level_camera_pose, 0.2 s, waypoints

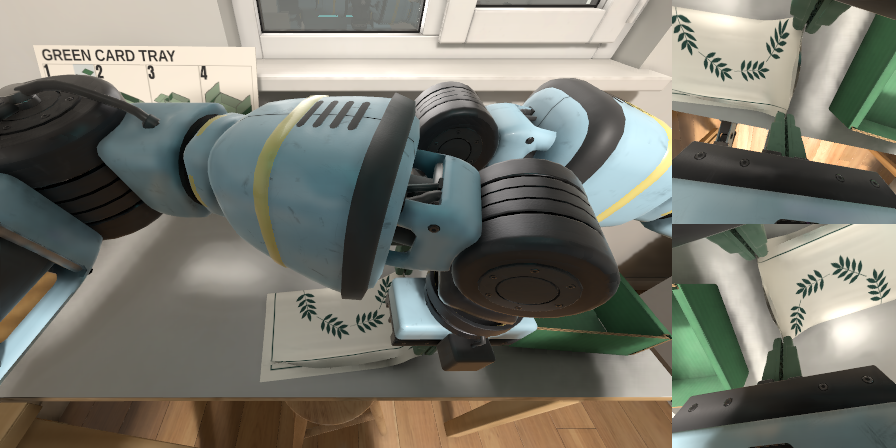R 102 317 222, 0 100 -1, -100 0 0, 2. L 106 321 111, -1 100 6, 100 0 1, 2. Base. Head 0 46. Camera 1153, 0 72 70, 100 0 0
R525579306500600499400500500002 L527580278499600506600500501002 B500500500 E500500

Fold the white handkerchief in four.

R525578305500600499400500500000 L526578278499600506600501501000
